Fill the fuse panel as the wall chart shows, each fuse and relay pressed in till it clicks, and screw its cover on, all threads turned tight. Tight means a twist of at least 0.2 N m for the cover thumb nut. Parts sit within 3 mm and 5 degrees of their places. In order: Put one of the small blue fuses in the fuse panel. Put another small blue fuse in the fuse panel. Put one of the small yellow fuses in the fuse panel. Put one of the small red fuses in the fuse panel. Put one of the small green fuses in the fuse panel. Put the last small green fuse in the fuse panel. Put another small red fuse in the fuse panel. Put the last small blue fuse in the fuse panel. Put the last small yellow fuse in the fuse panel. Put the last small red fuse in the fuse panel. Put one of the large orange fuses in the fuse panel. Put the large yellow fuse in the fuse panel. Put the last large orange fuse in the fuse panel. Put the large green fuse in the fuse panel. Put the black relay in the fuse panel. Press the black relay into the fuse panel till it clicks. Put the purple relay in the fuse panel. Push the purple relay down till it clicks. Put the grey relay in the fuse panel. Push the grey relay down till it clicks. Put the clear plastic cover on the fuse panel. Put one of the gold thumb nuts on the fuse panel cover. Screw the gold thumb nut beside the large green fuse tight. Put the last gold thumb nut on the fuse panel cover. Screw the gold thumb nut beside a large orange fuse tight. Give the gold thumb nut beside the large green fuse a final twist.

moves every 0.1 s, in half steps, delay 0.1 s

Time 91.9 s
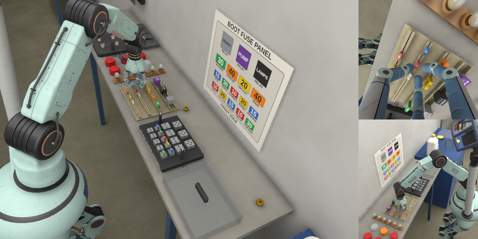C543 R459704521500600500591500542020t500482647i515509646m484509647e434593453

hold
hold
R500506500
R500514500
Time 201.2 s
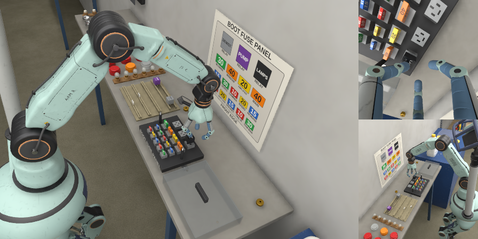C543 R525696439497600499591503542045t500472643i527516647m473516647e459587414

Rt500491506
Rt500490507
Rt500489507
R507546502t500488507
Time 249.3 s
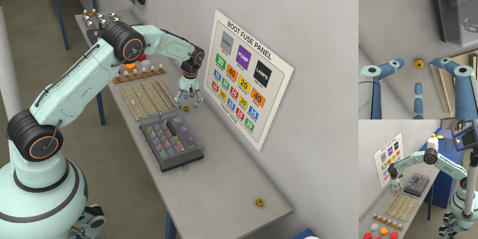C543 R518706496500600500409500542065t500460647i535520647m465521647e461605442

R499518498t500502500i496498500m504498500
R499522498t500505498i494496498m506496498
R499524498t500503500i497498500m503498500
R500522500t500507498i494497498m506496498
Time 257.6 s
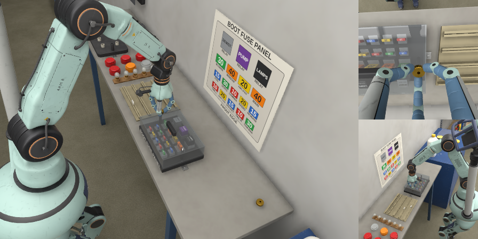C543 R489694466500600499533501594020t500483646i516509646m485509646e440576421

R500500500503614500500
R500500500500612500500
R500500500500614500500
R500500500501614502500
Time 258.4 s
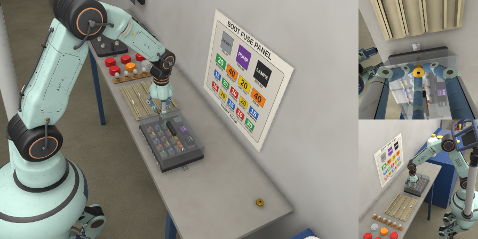C543 R489694466500600500590500456020t500482646i516509646m485509646e439576421

R500500500501616502500
R500500500500612500500
R500500500500614500500
R500500500502612499500
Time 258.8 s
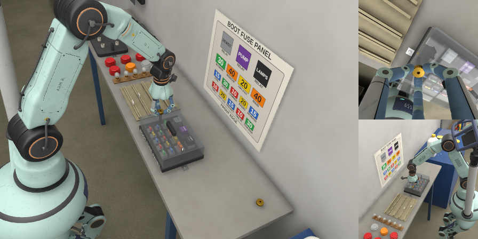C543 R489694466500600500525500403020t500482646i516509646m485509646e439576421

R500500500502606499500
R500500500500590500500
R502500499500570500500
R502500499500546500500
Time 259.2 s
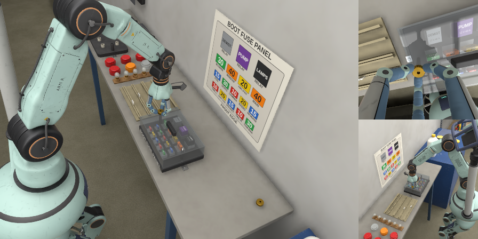C543 R489694466500600500454500411020t500482646i516509646m485509646e439576421

R500500500500526500500
hold
hold
R502500499500498500500t500509496i488495494m513492493
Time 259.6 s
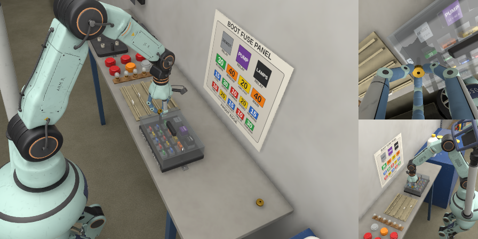C543 R489694466500600500440500420020t500482646i516509646m485509646e439576421

R502500499500496500500t500503499i496498498m504497498
R500500500500488500500t500499500i501500500m499500500
R500500500500476500500t500497500i503502500m498501500
R500500500500458500500t500495500i504502500m496502500
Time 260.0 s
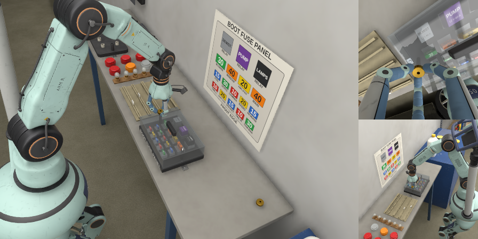C543 R489694466500600500446500416023t500481646i517510646m483509647e439576421

R500500500500440500500t500494500i506503500m494504500
R500500500500418500500i504502501m496503500
R502500499499400498500
R502500499499392498500
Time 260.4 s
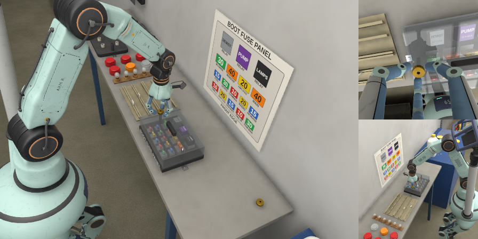C543 R489694466500600500494500400035t500475646i522513646m478512647e439576421

R500500500500388500500
R500500500500388500500
R500500500499386498500
R500500500499384498500
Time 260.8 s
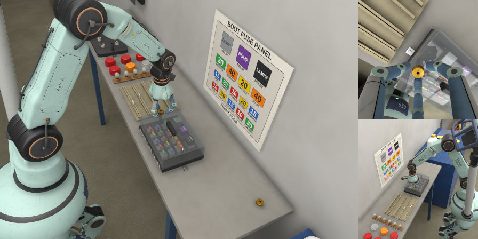C543 R489694466500600501570500429036t500474646i523513647m478513647e439576421

R500500500498388501500
R500500500498386501500
R500500500499386498500
R500500500499386498500
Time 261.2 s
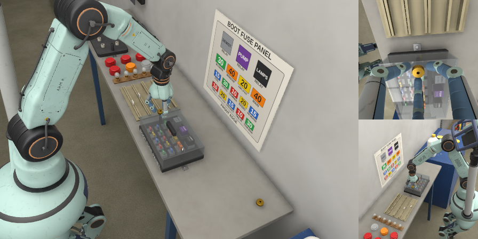C543 R489694466500600500600500507036t500474646i523513647m478513647e439576421

R500500500500388500500
R500500500500388500500
R500500500499388498500
R500500500497386500500
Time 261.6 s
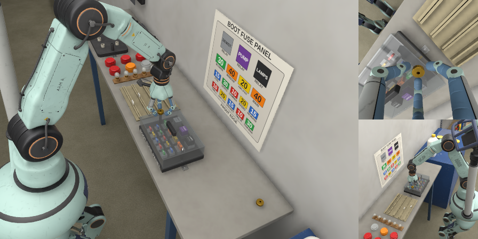C543 R489694466500600500561500579036t500474646i523513647m478513647e439576421

R500500500497386500500
R500500500500386500500
R500500500500388500500
R500500500499388498500
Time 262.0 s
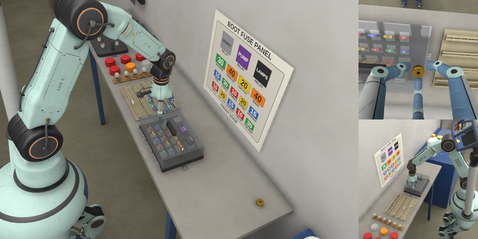C543 R489694466500600500481500598036t500474646i523513647m478513647e440576421

R500500500499386498500
R500500500499386498500
R500500500499386498500
R500500500498388501500
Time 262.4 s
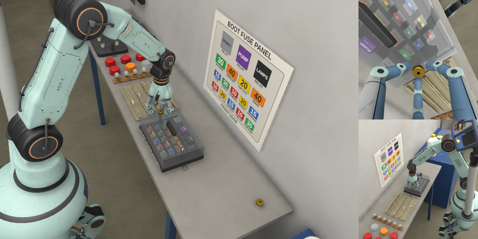C543 R489694466500600500413500550036t500474646i523513647m478513647e439576421

R500500500498388501500
R500500500499396498500
R500500500499408498500
R500500500500430500500
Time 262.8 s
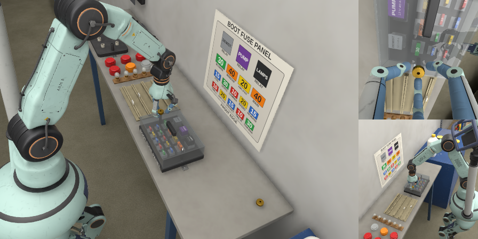C543 R489694466500600500404500473036t500474646i523513647m478513647e439576421

R500500500500454500500
R500500500500476500500
hold
hold
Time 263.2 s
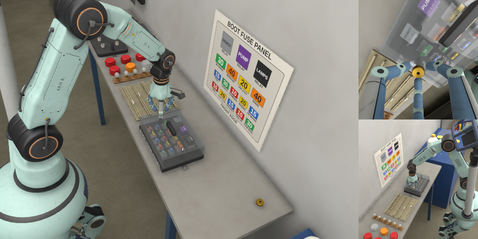C543 R489694466500600500416500446036t500474646i523513647m478513647e439576421

Rt500505500i495497500m505498500
R500500500500502500500
R500500500500504500500t500505500i495497500m505497500
R500500500500506500500t500505500i495497500m505497500
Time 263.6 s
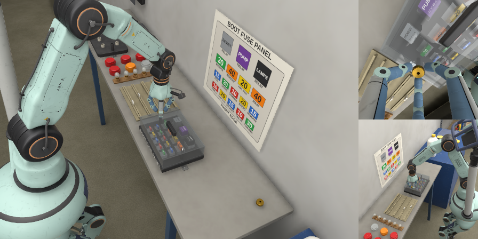C543 R489694466500600500415500447026t500479646i518511647m482511647e439576421

R500500500500514500500t500505500i495497500m505497500
R500500500500524500500t500501500i498499499m501499499
R500500500500540500500t500504498i493496496m507496496
R500500500500560500500t500509495i487493493m512492493
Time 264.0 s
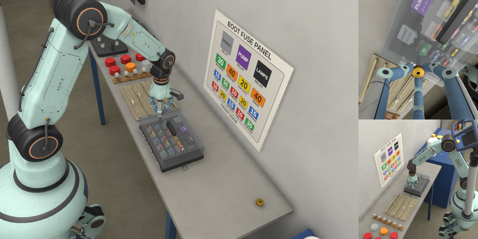C543 R489694466500600500407500464022t500481647i516509647m484510647e439576421

R500500500500582500500t500510495i486493493m513491493
R500498500503598500500t500508497i489496495m510492495
R500498500503608500500t500508496i488496494m510491494
R500498500500612500500t500509496i487495493m511490493
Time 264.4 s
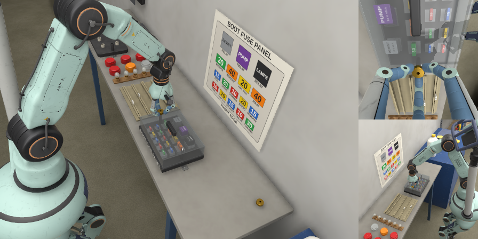C543 R489694466500600500405500532020t500482646i516508646m485510647e439576421

R501498502500614500500t500511495i485494492m513489492
R501498502501614502500m514489492
R502498499501614502500
R502498499500614500500
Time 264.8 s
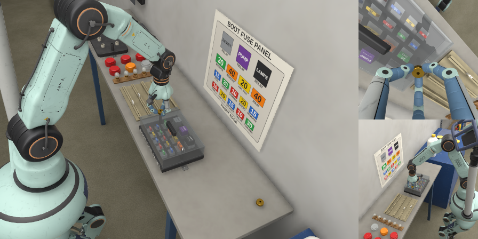C543 R489694466500600500461500592020t500482646i515508646m485510646e440576421

R500498500500614500500
R502498499502614499500
R502498499503612500500
R502498499501614502500i484494492m513488492
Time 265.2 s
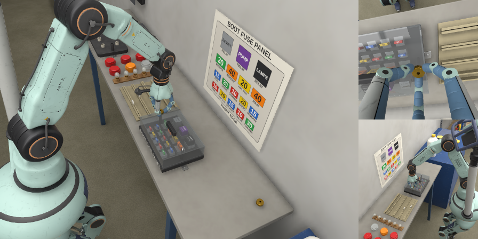C543 R489694466500600500543500590020t500482646i515508646m485510646e439576421

R502498499501614502500
R502498499500614500500
R502498499500614500500
R502498499500614500500
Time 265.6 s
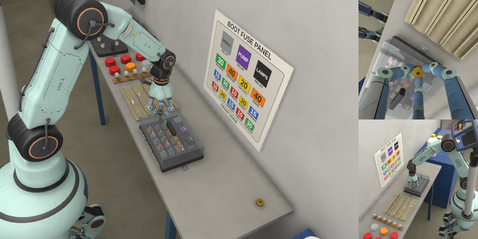C543 R489694466500600500599501517020t500482646i515508646m485510646e440576421

R502498499502612499500
R500498497502614499500
R499498498501616502500
R499498498501612502500
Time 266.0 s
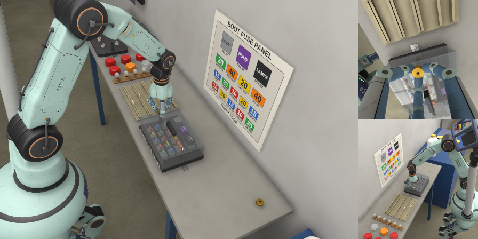C543 R489694466500600500583500445020t500482646i515508646m484509646e440576421

R499498498500612500500i485495493m513488492
R499498498500614500500
R500498500502612499500
R500498500502612499500
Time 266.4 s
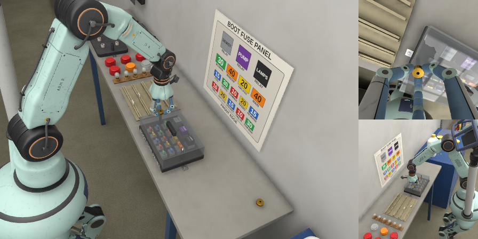C543 R489694466500600500505500400020t500482646i515509646m484509647e440576421

R500498500500606500500
R500498500501592502500
R500498500500568500500
R500498500500548500500t500510495i488496494m511489493
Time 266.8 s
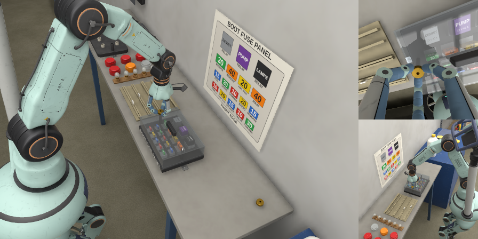C543 R489694466500600500450500413020t500482646i514509646m484509647e440576421

R498498501500524500500t500508496i491497496m509490494
hold
hold
Rt500507497i492497496m508493495
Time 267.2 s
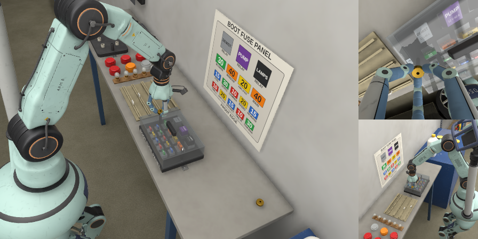C543 R489694466500600500441500419021t500481646i515509646m483508647e440576421

R500498500500496500500t500502499i497499499m503498499
R500498500500488500500t500499500i501501500m499501500
R500498500500478500500t500497500i503502500m497501500
R500498500500460500500t500495500i504502500m496502500
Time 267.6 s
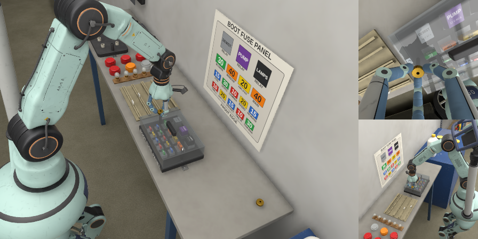C543 R489694466500600500448500414025t500479646i516511647m482509647e439576421

R500500500500440500500t500494500i507503500m495503500
R500500500500418500500t500497500i505502500m497503500
R500500500499402498500t500499500
R500500500499392498500
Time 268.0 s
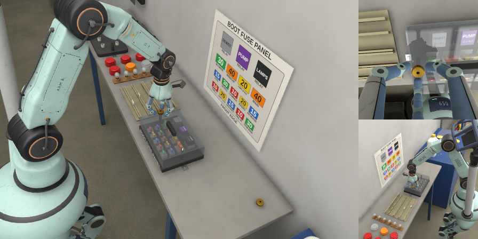C543 R489694466500600500504500400035t500474646i522513647m478512647e439576421

R500500500500388500500
R500500500500388500500
R500500500500384500500
R500500500499386498500
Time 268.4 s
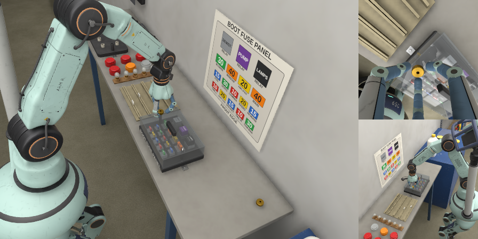C543 R489694466500600501578500437035t500474646i522513647m478513647e439576421

R500500500499386498500
R500500500497384500500
R500500500498386501500
R500500500500388500500
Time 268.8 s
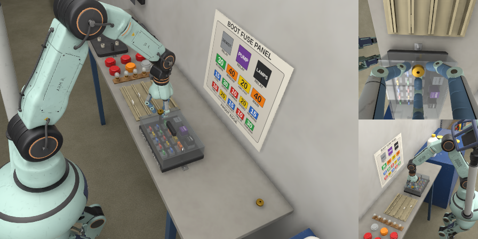C543 R489694466500600500599500516036t500474646i522513647m478513647e439576421

R500500500500386500500
R500500500499386498500
R500500500499386498500
R500500500497386500500
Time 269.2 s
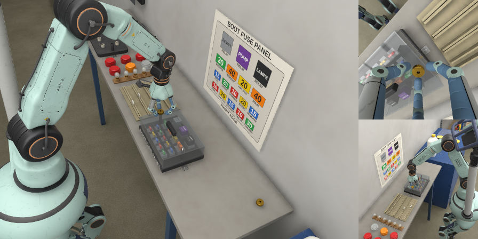C543 R489694466500600500553500585036t500474646i522513647m478513647e439576421

R500500500497386500500
R500500500500388500500
R500500500500386500500
R500500500499388498500
